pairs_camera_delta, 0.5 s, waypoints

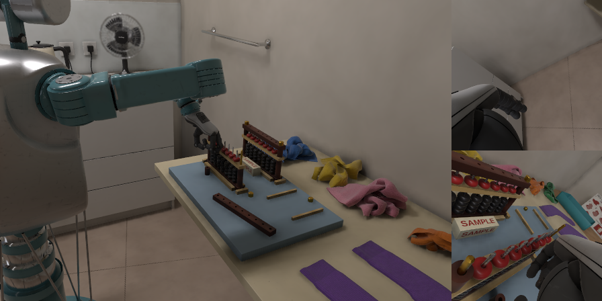R -60 7 1170, -3 91 40, 78 28 -57, 17, tips 17 24 106, 17 69 108, 6 43 74. L -663 -38 1412, -12 95 29, -60 17 -79, 96, tips 15 12 123, 21 -106 124, 4 -106 125. Base. Camera 1385, 4 -91 -40

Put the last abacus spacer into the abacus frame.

R: position x=-2 y=+50 z=+22 rotation rx=-0.1 ry=+2.0 rz=+1.1 grip=-1 thumb thumb_x=+0 thumb_y=+1 thumb_z=+0 index index_x=+0 index_y=-1 index_z=-1 middle middle_x=+0 middle_y=+0 middle_z=-1 | L: position x=+0 y=+0 z=+0
